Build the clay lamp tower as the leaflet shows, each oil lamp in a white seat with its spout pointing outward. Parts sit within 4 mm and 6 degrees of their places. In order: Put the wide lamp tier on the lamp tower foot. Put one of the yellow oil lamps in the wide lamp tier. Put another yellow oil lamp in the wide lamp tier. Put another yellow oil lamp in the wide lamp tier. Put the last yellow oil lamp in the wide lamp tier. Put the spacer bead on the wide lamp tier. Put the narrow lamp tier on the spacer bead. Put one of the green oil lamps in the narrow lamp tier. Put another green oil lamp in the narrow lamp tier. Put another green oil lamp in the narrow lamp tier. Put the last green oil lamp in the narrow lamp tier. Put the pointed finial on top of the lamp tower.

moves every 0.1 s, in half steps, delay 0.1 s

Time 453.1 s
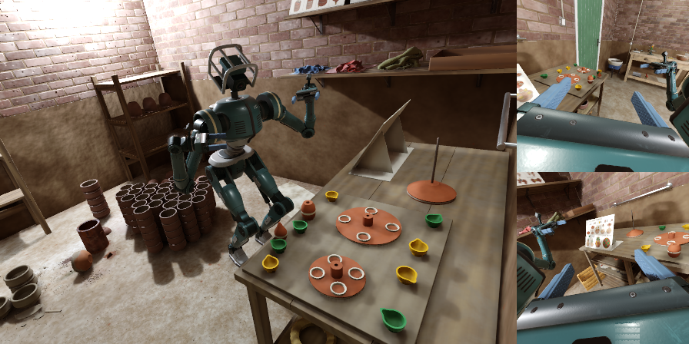C526 R453596545599507512511508401110e384658573 L549580618471507405405510530110e562646697

hold
R500496500 L500496500
R500486500e500488500 L500488500e500488500
R500474500e501474503 L500474500e497474501
R500464500e501464503 L500464500e497464501
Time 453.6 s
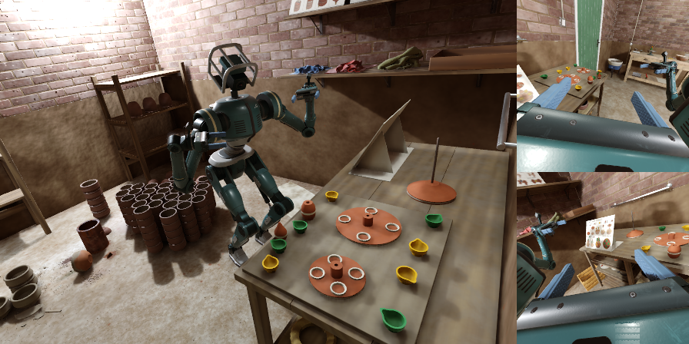C526 R453594545599507512511508401110e384656572 L549578618471507405405510530110e562645697

R500456500e499456497 L500456500e504456501
R500448500e497452491 L500448500e509448501
R500450500e497454493 L500450500e507450500
R500458500e500458500 L500458500e501458498
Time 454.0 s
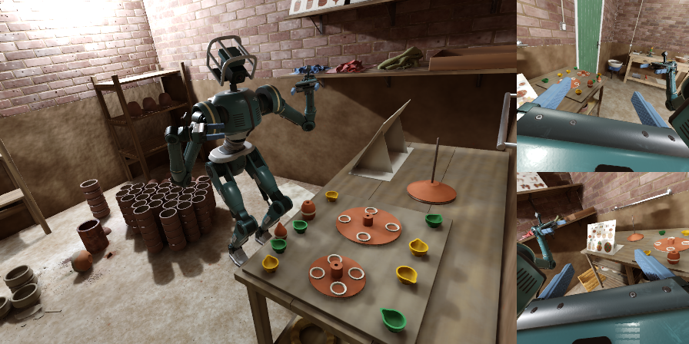C526 R453583545599507512511508401110e383647571 L549567618471507405405510530110e563635698

R500460500e502460501 L500460500e498462499
R500460500e502460501 L500460500e499460502
R500460500e500460500 L500460500e499460502
R500460500e499460502 L500460500e500460500
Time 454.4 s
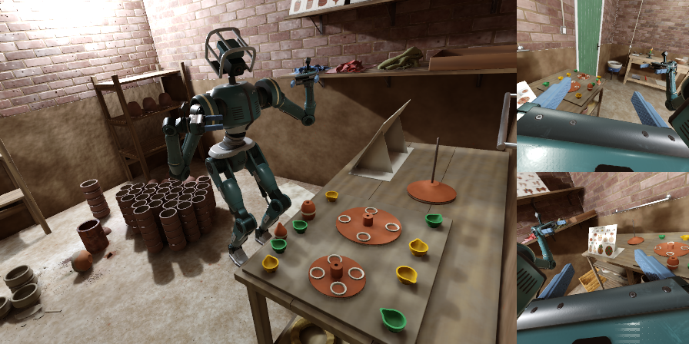C526 R453574545599507512511508401110e383637571 L549558618471507405405510530110e563625698

R500462500e499460502 L500460500e498462499
R500460500e500460500 L500460500e500460500
R500460500e500460500 L500460500e500460500
R500460500e502460501 L500462500e498462499
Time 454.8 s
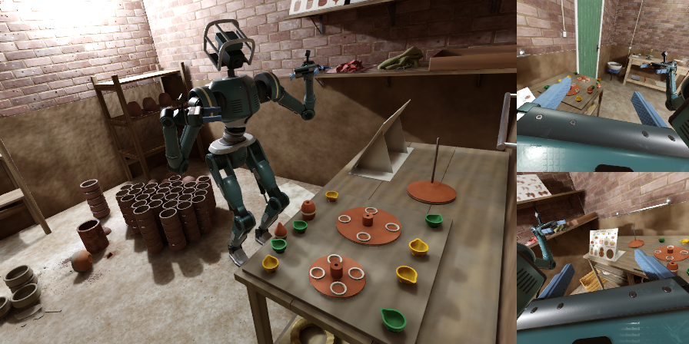C526 R453565545599507512511508401110e383628571 L549549618471507405405510530110e563616698

R500460500e502460501 L500462500e498462499
R500466500e501464506 L500464500e496464499
R500476500e504470512 L500474500e488474500
R500488500 L500488500
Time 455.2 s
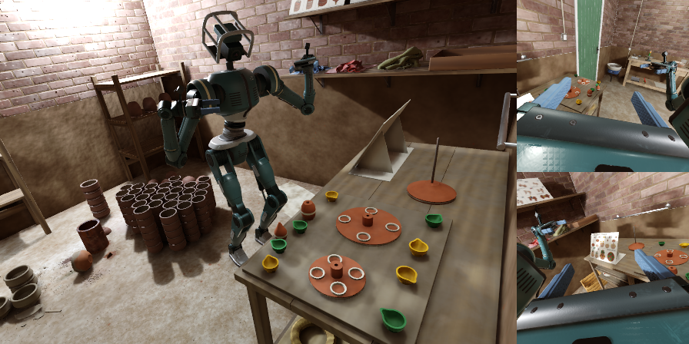C526 R453557545599507512511508401110e383619572 L549541618471507405405510530110e563607697

L500498500
hold
hold
hold
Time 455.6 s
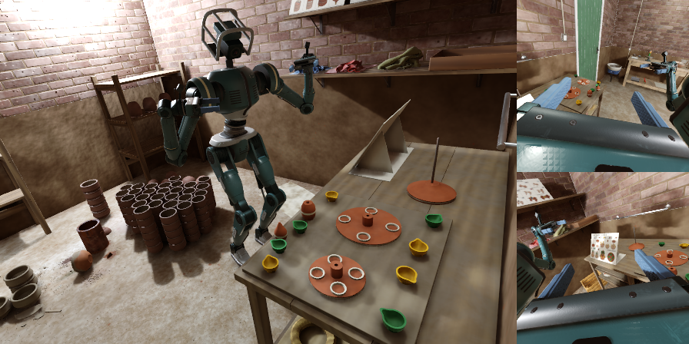C526 R453556545599507512511508401110e384618573 L549540618471507405405510530110e562606697

hold
B501499500
B504497499
B508493497
B512490495
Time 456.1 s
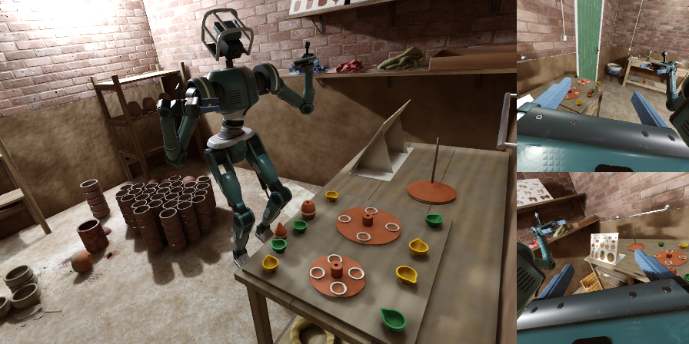C526 R453556544599507511511508401110e384618572 L549540617471507405405510530110e562606696

B516487494
B520484493
B523481492
B525478491
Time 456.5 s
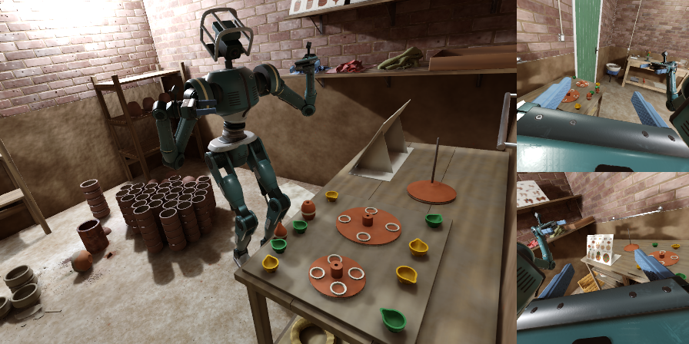C526 R451556534599507509509508401110e382618564 L549540605469507405406510532110e563606686

B528475490
B532473489
B534471488
B536469487
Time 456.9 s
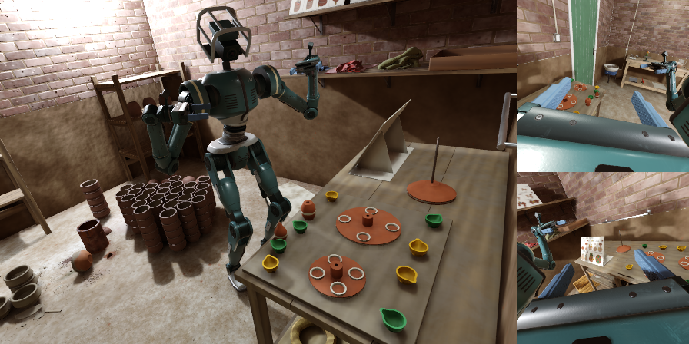C526 R446556517600507506506508401110e379618550 L546540584466507406407510535110e563606666

B539467486
B541465486
B542464485
B543463484
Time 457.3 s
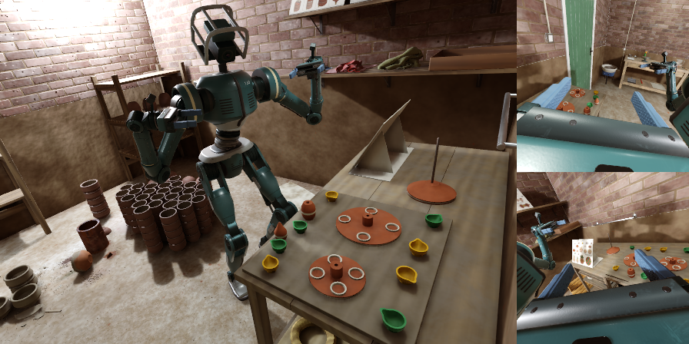C526 R440556494600507502501508400110e374618531 L543540557462507408408510539110e563606638

B544462484
B545461484
B545461484
B545461484
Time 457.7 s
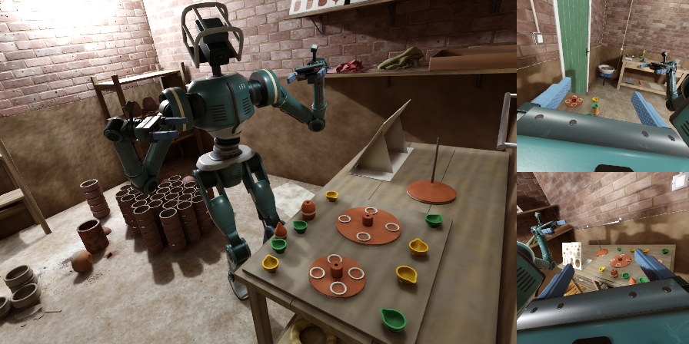C526 R431556468600507497496508400110e368618509 L537540526457507410411510544110e561606607

B545462484
B544462484
B543463484
B542464485
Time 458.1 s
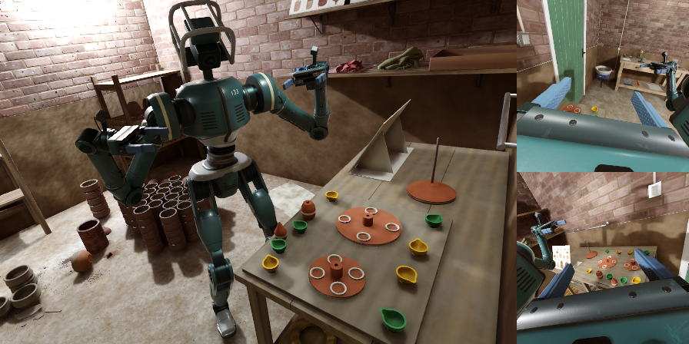C526 R421556443599507492491508401110e360618487 L530540496452507412413510548110e558606575

B541465486
B539466486
B537468486
B535471487
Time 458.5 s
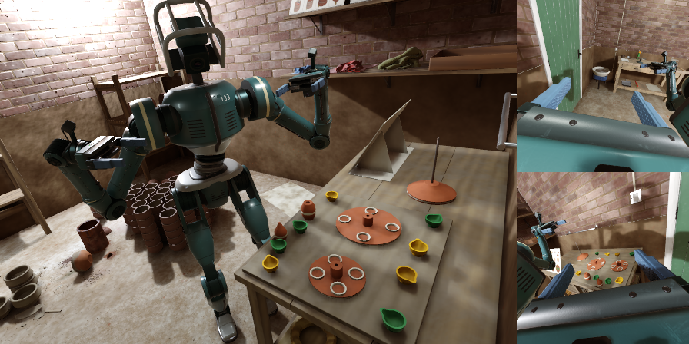C526 R411556421599507487487508401110e352618467 L522540469449507415415510552110e554606546

B532473489
B529475490
B526478491
B523480492
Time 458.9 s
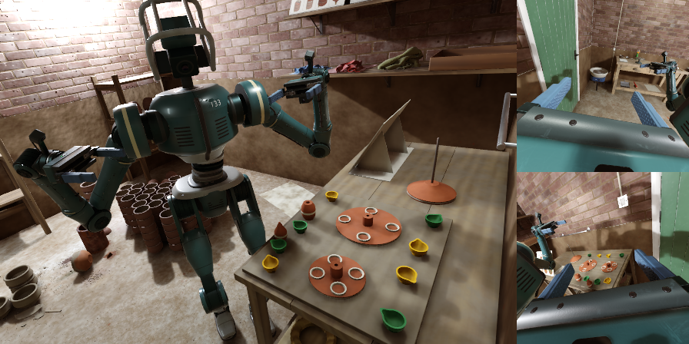C526 R402556405598507484483508402110e344618452 L515540448446507416417510555110e549606524

B520483493
B516486494
B513490495
B509493497
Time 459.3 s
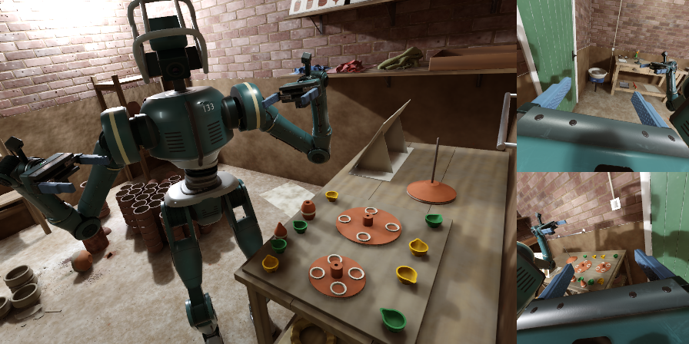C526 R397556395598507482481508402110e340618442 L511540436444507418418510557110e546606510

B505496498
hold
hold
hold
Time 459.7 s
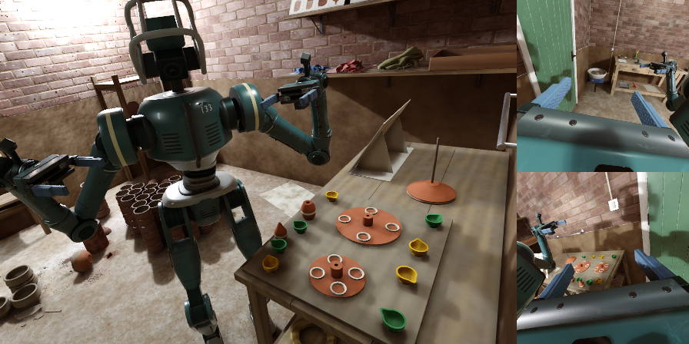C526 R396556393598507481481508402110e338618440 L510540433443507418418510557110e545606506

hold
hold
R506516502506498502500 L514522502501496496460
R513536506514494502500 L531546507502492492460
R523560513524490503500 L547570509505486489460
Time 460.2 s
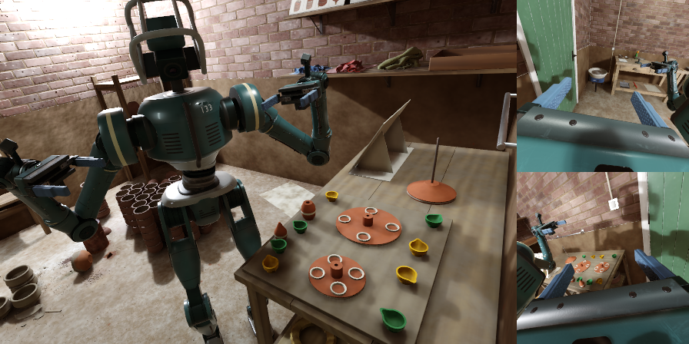C526 R396557393598508482481510402110e339618441 L511542434445508417418511556104e544607506

R530580519532486503500 L559588511508482486461
R536590527539482501500 L567598513511480484500
R538596534546482498500 L571602514515480485500
R539592540549482497500 L570604516516480486500
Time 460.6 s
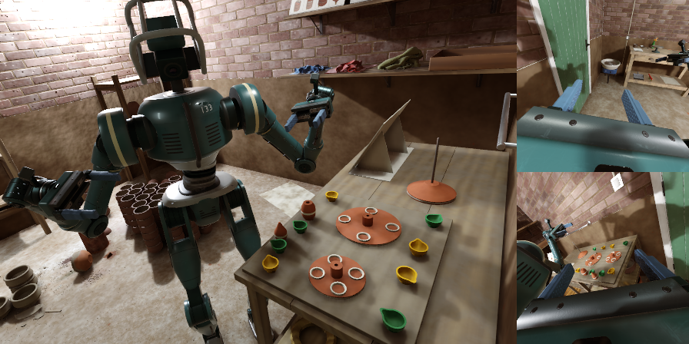C526 R403574397599511495492533406110e342622451 L524561436457518412413517546068e531618514

R539586544547484495500 L570606516518478488500
R541582547548486493500 L572606516521478491500
R540578551548486493500 L572604516523478494500
R539574555548488493500 L572604518524478496500
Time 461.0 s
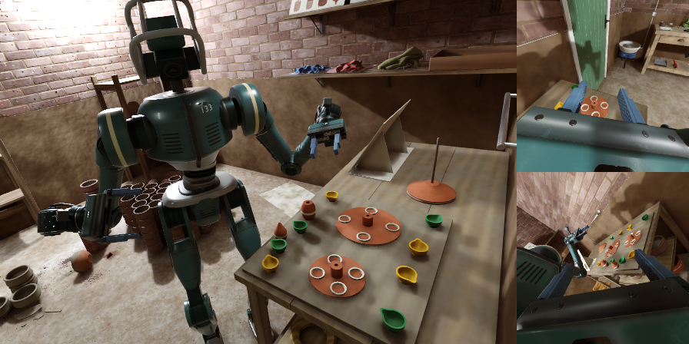C526 R412594407599505511505565425110e347625467 L539584440473533409408519534056e519623524

R538570556548492493500 L570604518523476498500
R534564557545494494500e527492568 L572604518524476503500
R530556554540494497500e523490558 L571606520524476505500
R523542542532496499500 L569604520523474507500
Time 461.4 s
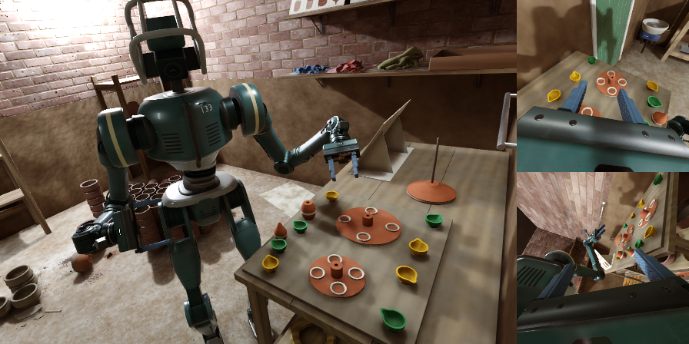C526 R420610420598493518514587454110e353624483 L555608444489549414403515521056e513623529

R515526529521498500500 L567602519522474510500e497502497
R506514514 L564594516521476512500e505502491
L556584514517478513500e509500490
L542560512512484510500e508500492
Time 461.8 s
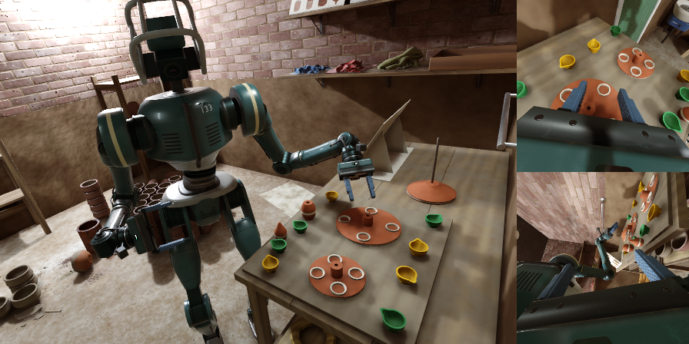C526 R424616427598489518516594470110e355622490 L570631448500563422400506505056e512623529

L526540510509488507500
L513518504
hold
L500500500500500500500
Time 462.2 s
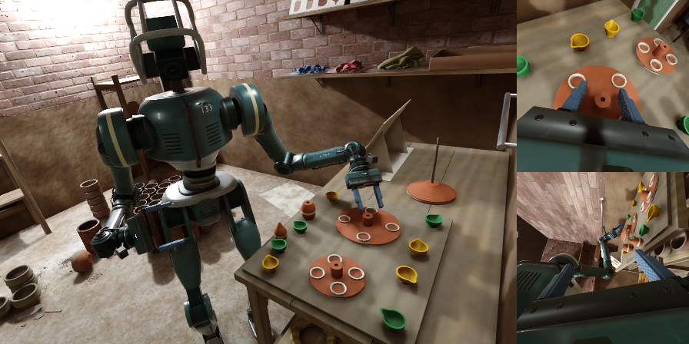C526 R424616427598489518516594469110e355622490 L577641451503568427400500496056e513623528

hold
L498504499
L491518502500502500500
L486536504501504502500
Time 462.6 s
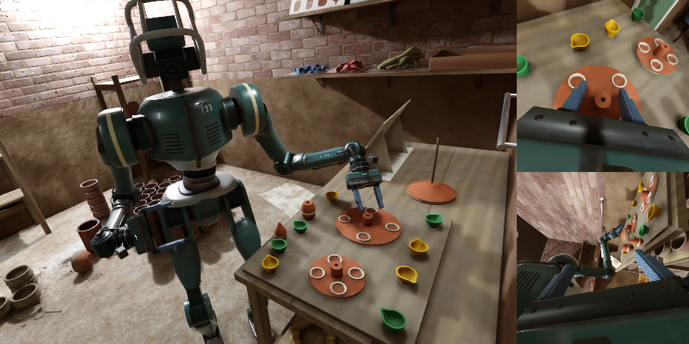C526 R424616427598489518516594469110e355622490 L576642450503568427400500496056e513624528

L491544504
L498544501
L500534500
L500524500
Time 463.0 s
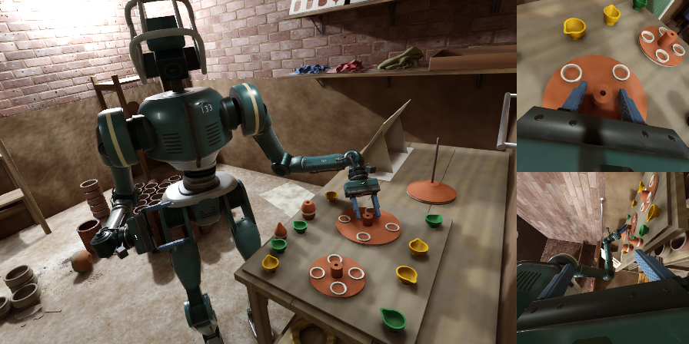C526 R424616427598489518516594469110e355622490 L575651451501568427400499498056e511624528

L500512500
hold
L500500500
L500500500500500500464
hold
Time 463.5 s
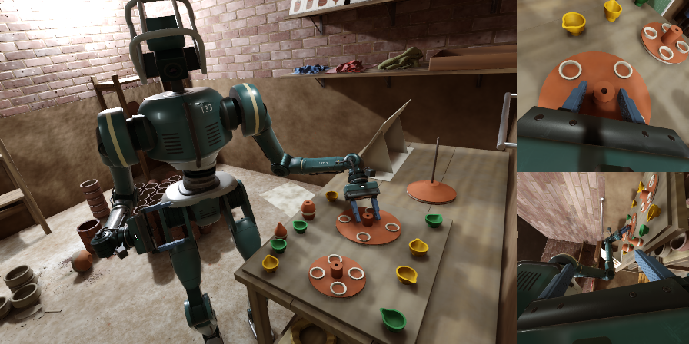C526 R424616427598489518516594469110e355622490 L575653451501568427400499498056e510625528

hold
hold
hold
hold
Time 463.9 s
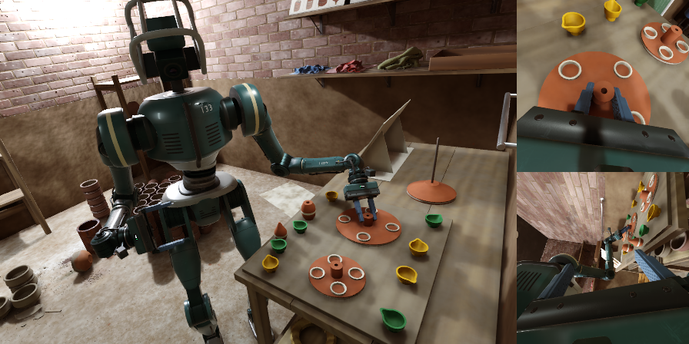C526 R424616427598489518516594469110e355622490 L574653451501568427400499498033e510625528

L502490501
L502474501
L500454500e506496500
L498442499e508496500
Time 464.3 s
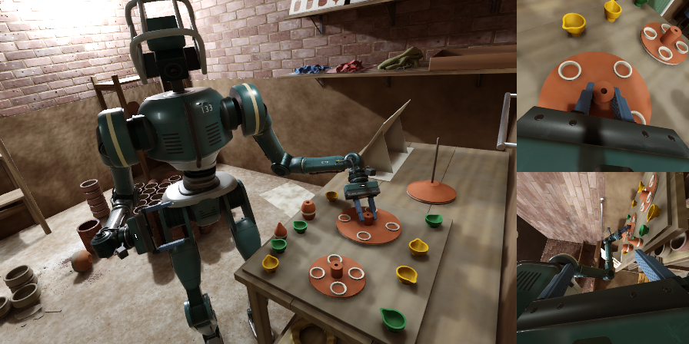C526 R424616427598490518516594469110e355622490 L575651451501569427400499498032e511624529

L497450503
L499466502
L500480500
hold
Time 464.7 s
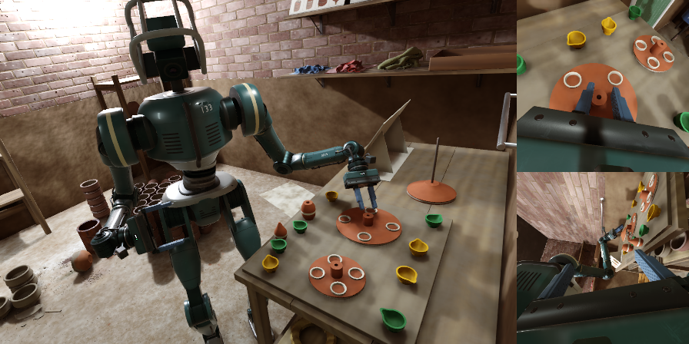C526 R424616427598489518516594469110e355622490 L575640451501568427400499498026e513623529

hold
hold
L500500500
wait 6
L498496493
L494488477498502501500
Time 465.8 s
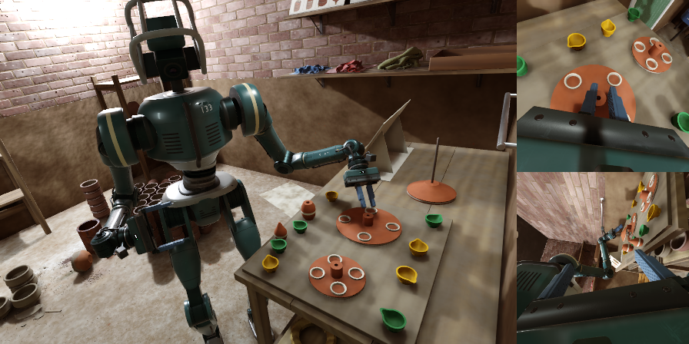C526 R424616427598489518516594469110e355622490 L575639451501568427400499498020e513623529

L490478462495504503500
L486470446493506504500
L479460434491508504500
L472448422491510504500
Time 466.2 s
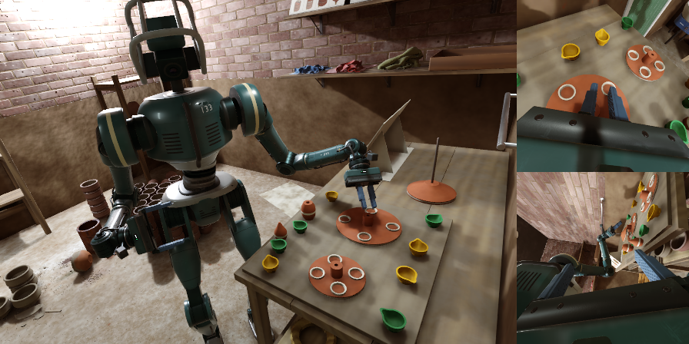C526 R424616427598489518516594469110e355622490 L572635443498566425400497501020e516623526

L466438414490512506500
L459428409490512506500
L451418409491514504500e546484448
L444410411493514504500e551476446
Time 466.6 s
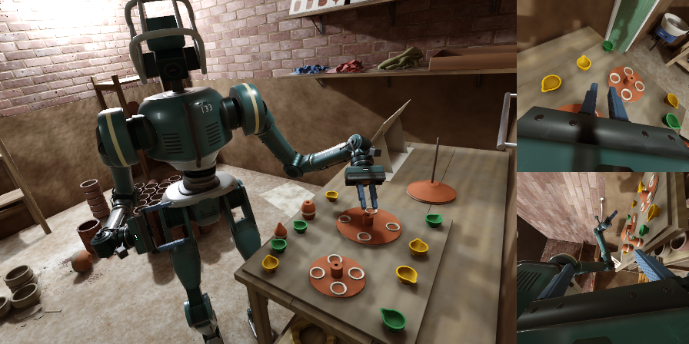C526 R424616427598489518516594469110e355622490 L565622424489560421401494509020e524622515

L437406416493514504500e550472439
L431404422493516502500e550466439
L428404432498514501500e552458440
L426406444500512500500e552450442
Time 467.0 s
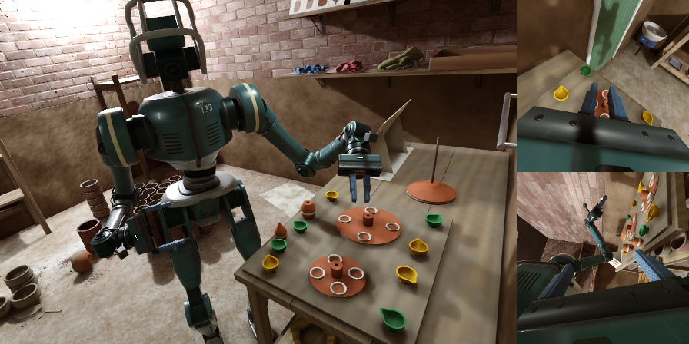C526 R424616427598489518516594469110e355622490 L551601405478556420403492521020e536616502

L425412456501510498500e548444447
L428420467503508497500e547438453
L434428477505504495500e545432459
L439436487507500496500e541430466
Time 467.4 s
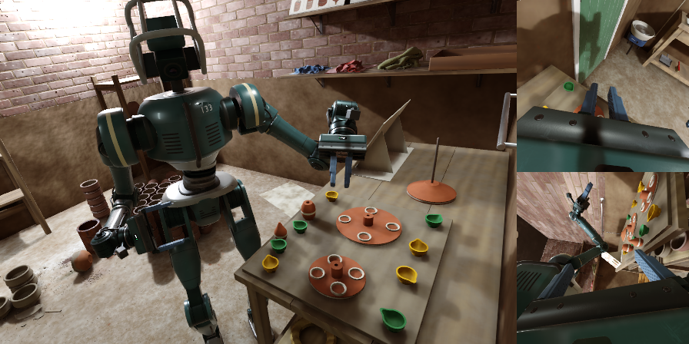C526 R424616427598489518516594469110e355622490 L535582395473558423404493528020e547603490

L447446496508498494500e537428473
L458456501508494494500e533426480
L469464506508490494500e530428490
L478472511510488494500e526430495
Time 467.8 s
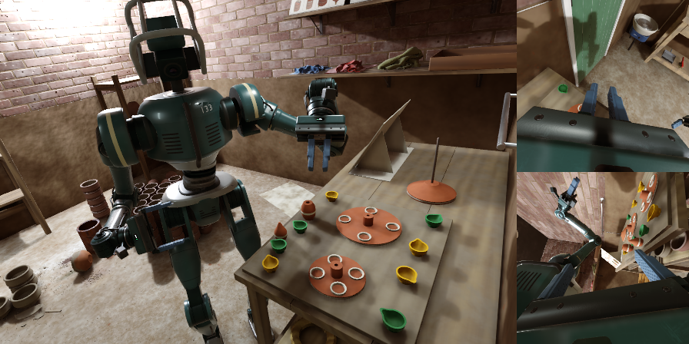C526 R424616427598489518516594469110e355622490 L523570393478564426403496525020e555587483

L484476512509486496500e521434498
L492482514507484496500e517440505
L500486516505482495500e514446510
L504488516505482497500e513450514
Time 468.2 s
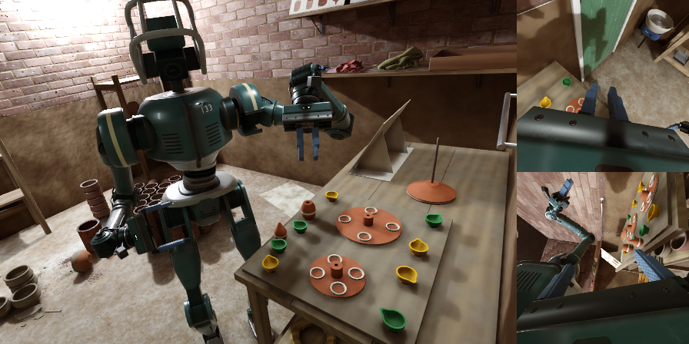C526 R424616427598489518516594469110e355622490 L520564396489569429401499514020e560572483

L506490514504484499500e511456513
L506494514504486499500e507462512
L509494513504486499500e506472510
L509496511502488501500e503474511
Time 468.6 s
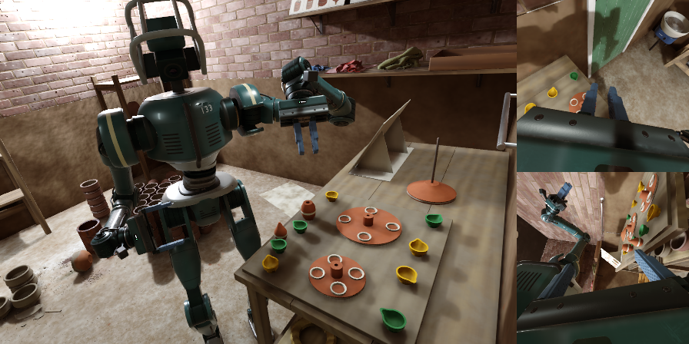C526 R424616427598489518516594469110e355622490 L521562399500572431400501501020e562562486

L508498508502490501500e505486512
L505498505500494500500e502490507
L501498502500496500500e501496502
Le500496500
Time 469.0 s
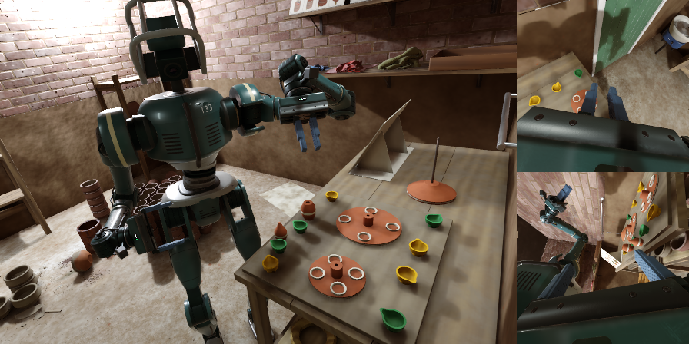C526 R424616427598489518516594469110e355622490 L523562401505573432400500493020e563558488

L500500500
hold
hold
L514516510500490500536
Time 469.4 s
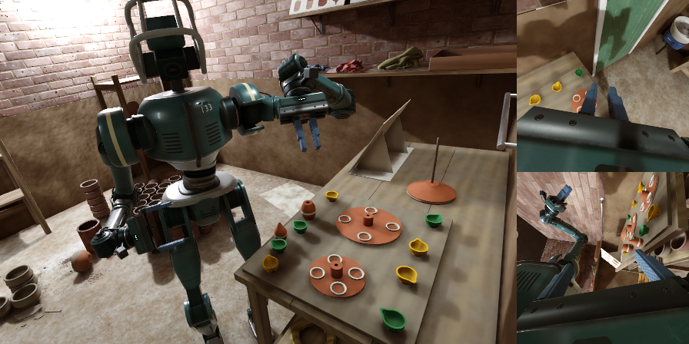C526 R424616427598489518516594469110e355622490 L523562401505573432400500492020e563558488

L527536522500476500500
L542556535498462499500
L553570542498454499500
L557578547498448499500
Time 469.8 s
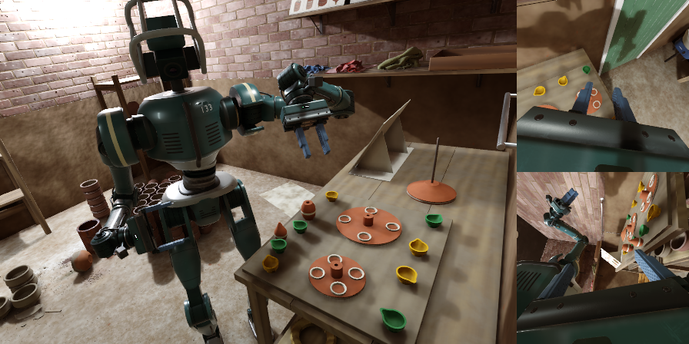C526 R424616427598489518516594469110e355622490 L529569406517573433403501475041e564560494

L561580550498446499500
L560580552498446499500
L560582552498444499500
L560584554498444499500
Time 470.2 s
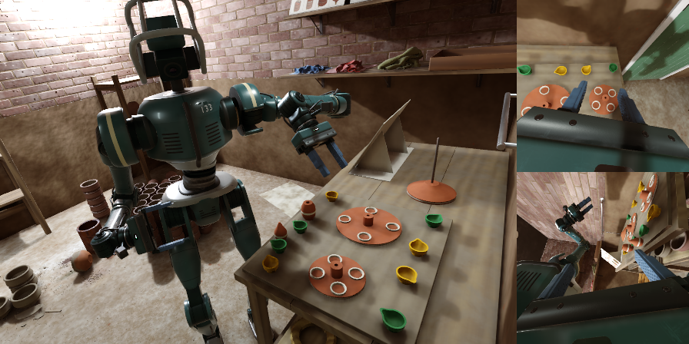C526 R424616427598489518516594469110e355622490 L542587417543571445421500439056e564563505

L558582554498446499500
L557580556500446500500
L557582556500444500500
L555582557501444498500
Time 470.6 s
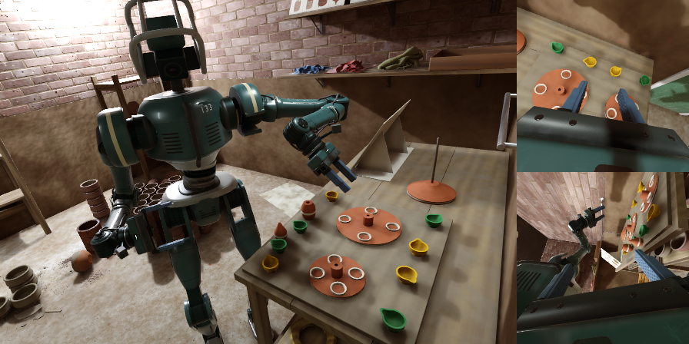C526 R424616427598489518516594469110e355622490 L555605429563570466453500412056e563567510

L555582557501444498500
L553582556498446499500
L551582556498446499500e497516495
L546576552501450498500
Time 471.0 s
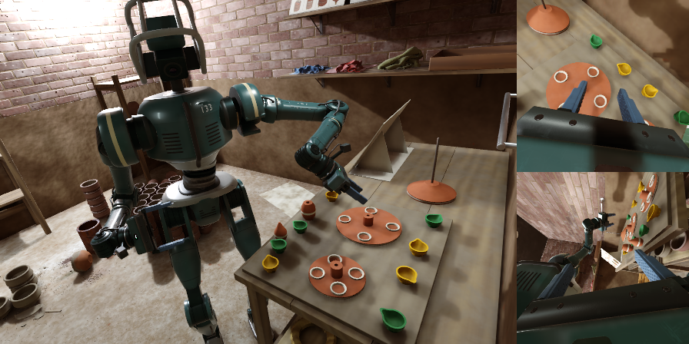C526 R424616427598490518516594469110e355622490 L567624442572569496494500400056e562572510

L539564544501456498500
L530548535500466500500
L518532524500478500500
L509516511500490500500
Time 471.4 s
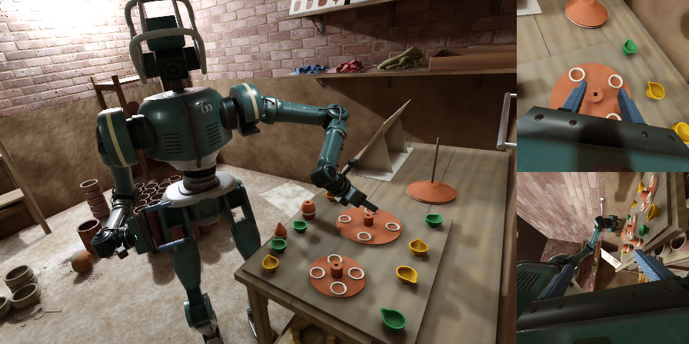C526 R424616427598489518516594469110e355622490 L576638453570568520527500404056e561576509

hold
hold
hold
hold
L497524503499502502500
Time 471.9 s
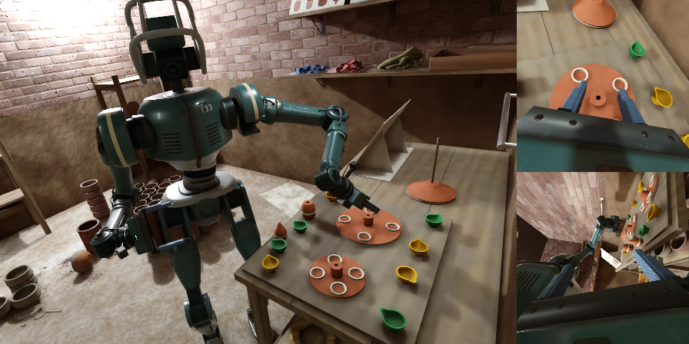C526 R424616427598489518516594469110e355622490 L577640454570568523532500405056e561576508

L496546505499504502500
L499550504
L499542502
L500532500
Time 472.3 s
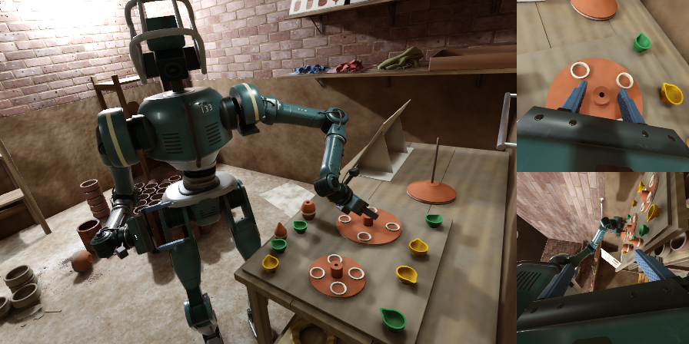C526 R424616427598489518516594469110e355622490 L577648455569569522530500405056e560579508

L500524500
L500512500
hold
hold
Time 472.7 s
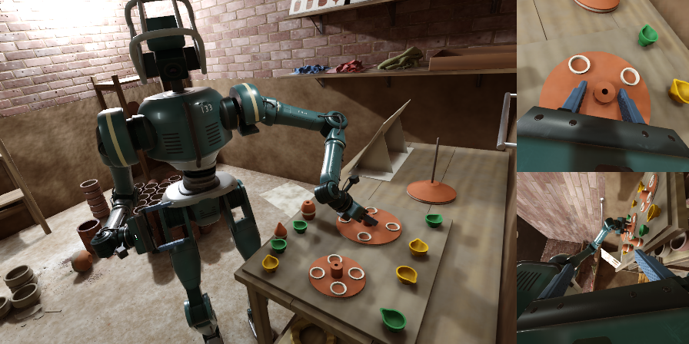C526 R424616427598489518516594469110e355622490 L577653455569569522530500405056e560581507

L500500500500500500464
L500500500
hold
hold
